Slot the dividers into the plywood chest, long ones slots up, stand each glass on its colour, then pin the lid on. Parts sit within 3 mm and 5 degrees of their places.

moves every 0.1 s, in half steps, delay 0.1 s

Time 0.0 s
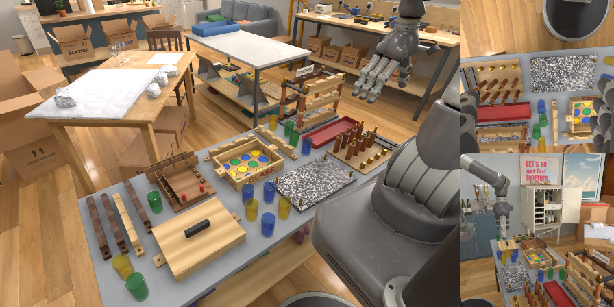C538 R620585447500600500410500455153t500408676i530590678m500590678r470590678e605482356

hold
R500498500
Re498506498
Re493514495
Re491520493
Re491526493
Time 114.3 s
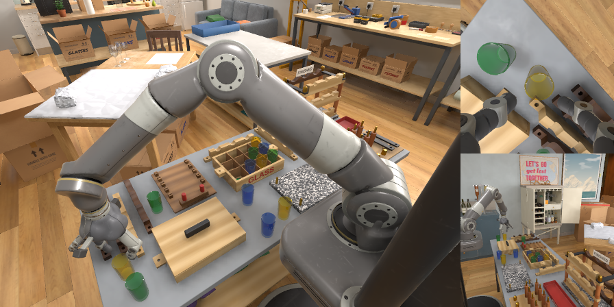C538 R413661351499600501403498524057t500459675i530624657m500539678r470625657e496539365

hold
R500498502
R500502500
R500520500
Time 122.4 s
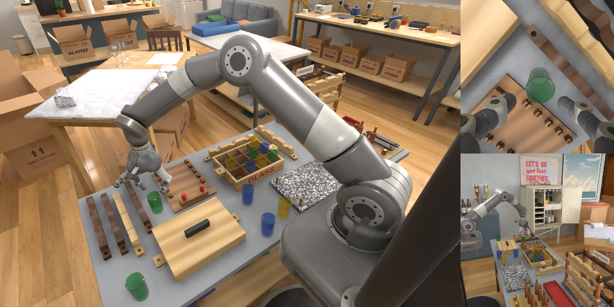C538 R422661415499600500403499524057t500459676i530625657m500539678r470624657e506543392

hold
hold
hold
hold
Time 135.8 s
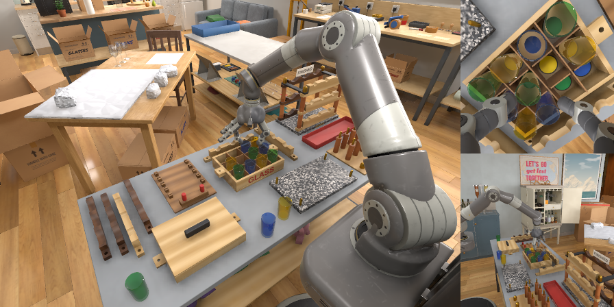C538 R516655475498600501401498516057t500459675i530623659m500539678r470625657e563536405

B493500497
B501500489
B501500481
B500500482
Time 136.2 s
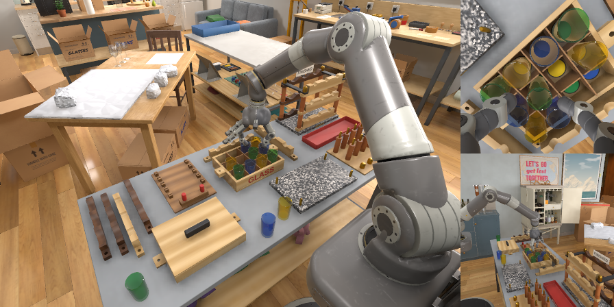C538 R521655474498600501402498519057t500459675i530623659m500539678r470625657e568536401

hold
hold
hold
hold
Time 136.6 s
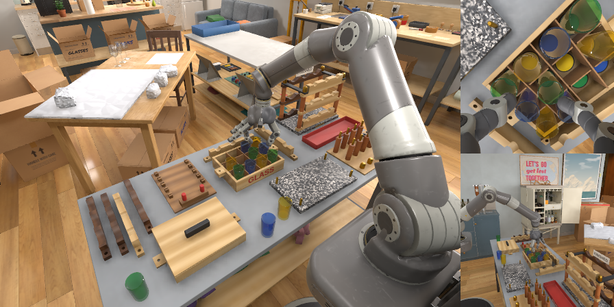C538 R525655476498600500402498521057t500459675i530623659m500539678r470625657e571536402

R502500500
hold
hold
hold
R487500482
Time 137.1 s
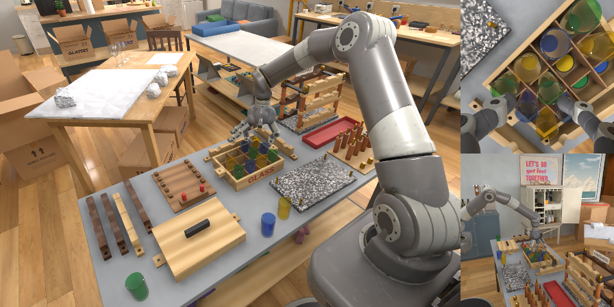C538 R525655475498600500402498521057t500459675i530623659m500539678r470625657e571536402

R470502458
R452502432
R440502415
R432502406
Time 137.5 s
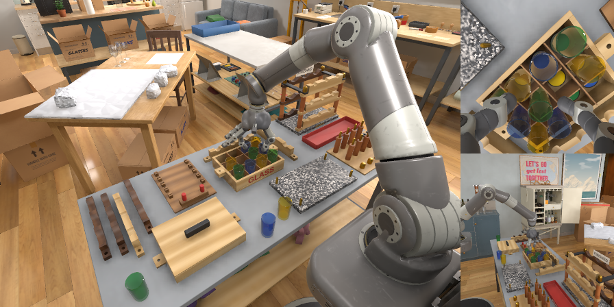C538 R517656464498600501402498521057t500459675i530623659m500539678r470625657e568533399

R432504402
R432504400
R432502400500502500500
R430504403
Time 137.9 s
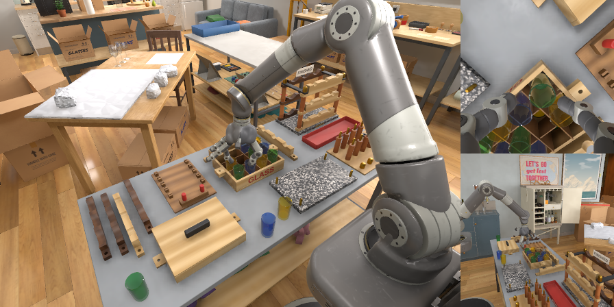C538 R502657442498600501402498521057t500459675i530623659m500539678r470625657e561526390

R432504402
R432504402
R432504402
R432504402
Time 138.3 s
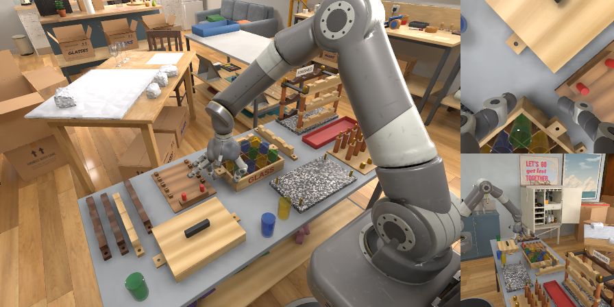C538 R487657420498600501403498522057t500459675i530623659m500539678r470625657e552523382

R432504402
R432504402
R432502402498502502500e462506475
R430502403
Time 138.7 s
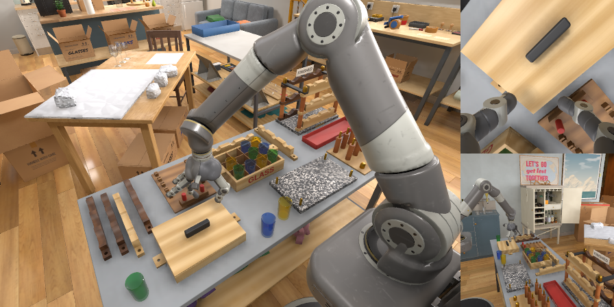C538 R471658398498600501403498522057t500459675i530623659m500539678r470625657e542522374

R432504404
R432506402
R432504400
R432502402500500500500
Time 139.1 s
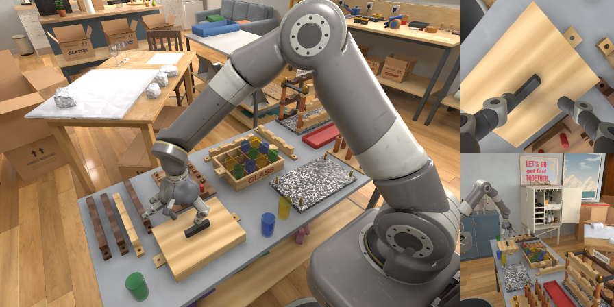C538 R456659376498600501403498523057t500459675i530623659m500539678r470625657e532525367

R432504402
R432504402
R432504404
R434504406
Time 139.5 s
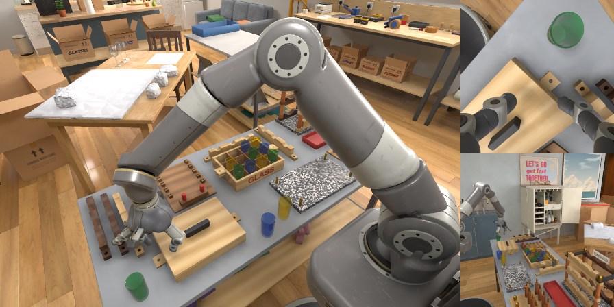C538 R440660354498600501403498523057t500459675i530623659m500539678r470625657e521529358

R439504412
R452502430
R467500454
R485500478
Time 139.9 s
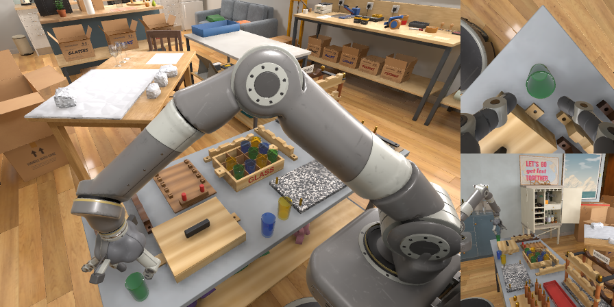C538 R428661337499600501403498523057t500459675i530623659m500539678r470625657e511536349

hold
hold
hold
R498520502500502502500
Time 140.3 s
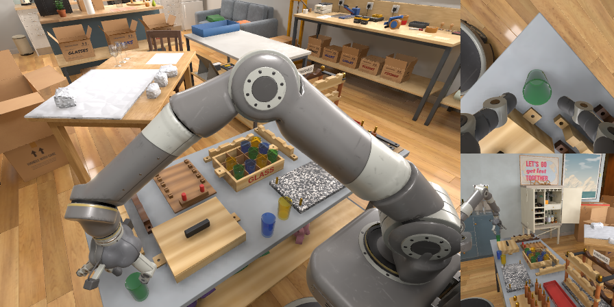C538 R427661335498600501403498523057t500459675i530623659m500539678r470625657e510537347

R497542505
R499548504498502500500
R500540502t500503500i500502498m500496500
R502524502t500504500m500495500
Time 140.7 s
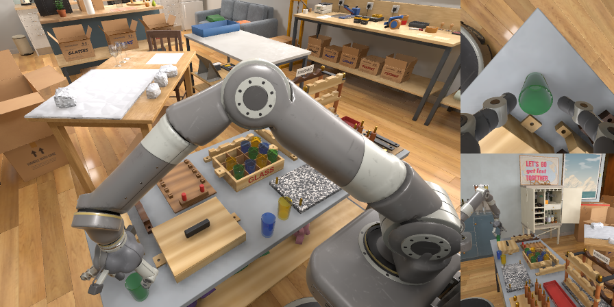C538 R427669336498600500403498525057t500459675i530623659m500539678r470625657e507541348

R502510500
Rt500504500m500495500
Rt500504500m500495500
Rt500504500m500495500
Rt500501500m500497499
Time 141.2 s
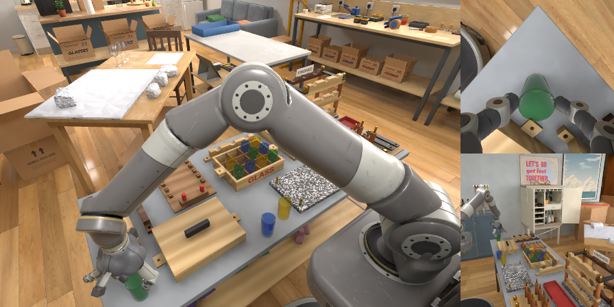C538 R427672336497600500403497525046t500464676i530622659m500532678r470625657e506542348

Rt500506499i500499500m500489497r500497502
Rt500512497i500496503m500481494r500493506
R500496500t500514496i500493506m500478493r500490508
R500476500t500515496i500494505r500492506
R500452502t500515496i500495503r500494504
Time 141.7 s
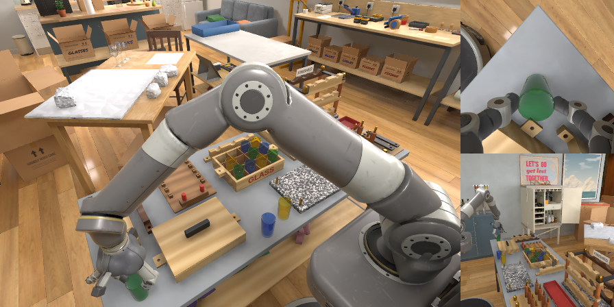C538 R427672336497600500403497525043t500465675i530615665m500530677r470616665e506542348

R506430511i500496503m500479494r500498502
R513422524i500497502
R528440555e540462529
R540466583r500499500e542470543
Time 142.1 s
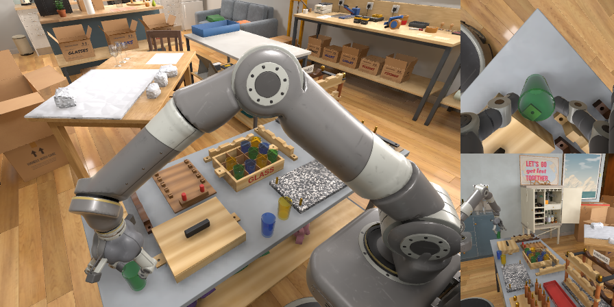C538 R428658338497600500403497525042t500465675i530608670m500530677r470608670e512534349

R549482602500498498500r500497502e543476545
R551486606i500499501r500496502e545478544
R551486606i500498501r500495503
R553488608i500499500r500497502
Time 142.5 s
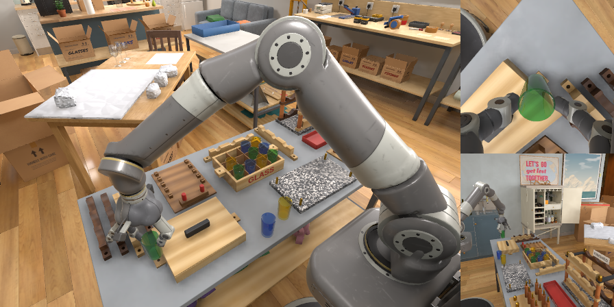C538 R438652359497600500403497524042t500465675i530608670m500530678r470606671e522528358

R553490608r500496502
R551488608r500498501
R551490608502498500500
R553492608i500506496r500499500
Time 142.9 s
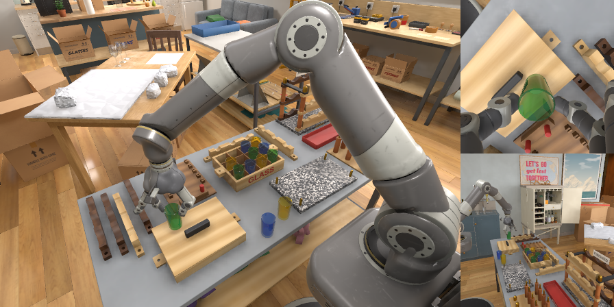C538 R450650383497600500403497524042t500465675i530602674m500530678r470601674e532525367

R553492608
R551492608500500498500
R551494608r500497501
R551494608
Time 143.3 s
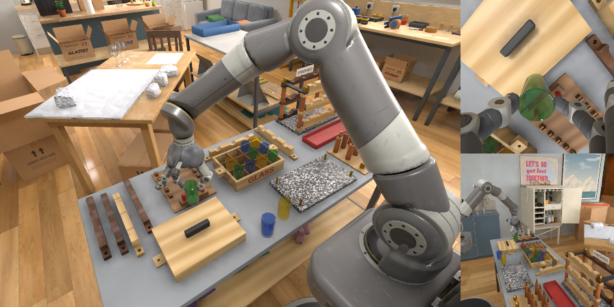C538 R461648408498600500403498522042t500465675i530602674m500530678r470600674e539525375

R551494608502500500500r500496502
R551494608
R553494606
R553492608500498500500
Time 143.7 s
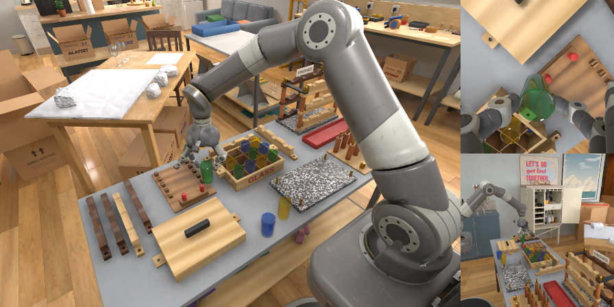C538 R473647432498600501403498522042t500465675i530602674m500530678r470596676e545528384

R551492608
R551494608
R551496608502500500500
R551496606e521544548
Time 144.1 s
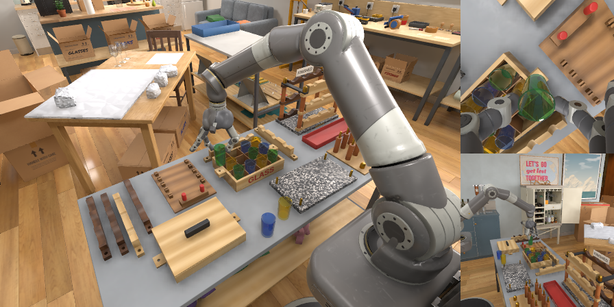C538 R484645456498600500402498521042t500465675i530602674m500530678r470595676e550534394

R551502602
R545510593502498500500
R531522564
R515528534
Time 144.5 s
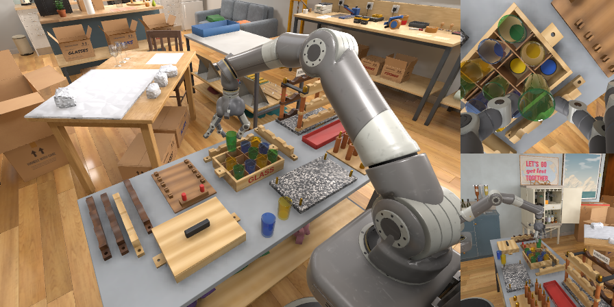C538 R495646479498600500402498520042t500465675i530602674m500530678r470595676e553545404

R506520513
hold
hold
hold
